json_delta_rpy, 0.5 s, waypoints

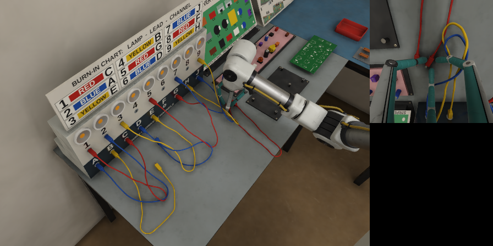R 546 -456 20, 7 -5 -100, 63 78 1, 24, tips 0 -19 200, 16 9 199, -16 10 199. Base. Camera 266 264 957, 32 -48 -82, -82 -57 1

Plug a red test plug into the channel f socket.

{"arm": {"position": {"x": -0.2, "y": 0.4, "z": -6.7}, "rotation": {"roll": 1.2, "pitch": 1.5, "yaw": 0.2}, "grip": 0.13, "thumb": {"thumb_x": 0.0, "thumb_y": 2.5, "thumb_z": 0.0}, "index": {"index_x": -1.5, "index_y": -1.0, "index_z": 0.0}, "middle": {"middle_x": 1.9, "middle_y": -1.0, "middle_z": 0.0}}, "base": {"forward": 0.1, "left": 0.0, "turn_left": 0.0}}
